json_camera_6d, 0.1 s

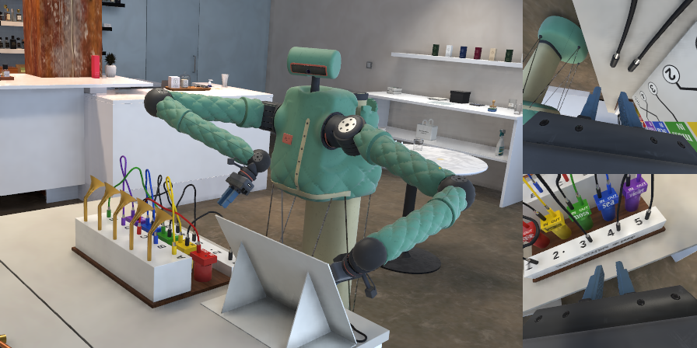R -141 107 2085, -63 75 -18, -53 -25 81, 23. L 194 316 1639, -43 51 74, -84 8 -54, 32. Base. Camera 780, 6 -97 -25
{"right": {"position": [-0.141, 0.107, 2.085], "rotation": [-0.563, -0.613, -0.554, -0.529, -0.247, 0.812], "gripper": 0.023}, "left": {"position": [0.194, 0.316, 1.639], "rotation": [0.333, 0.855, -0.397, -0.840, 0.078, -0.537], "gripper": 0.032}, "base": [0.000, 0.000, 0.000]}

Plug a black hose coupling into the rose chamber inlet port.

{"right": {"position": [-0.141, 0.107, 2.085], "rotation": [-0.563, -0.613, -0.554, -0.529, -0.247, 0.812], "gripper": 0.023}, "left": {"position": [0.193, 0.324, 1.641], "rotation": [0.334, 0.853, -0.402, -0.839, 0.076, -0.538], "gripper": 0.032}, "base": [0.000, 0.000, 0.000]}
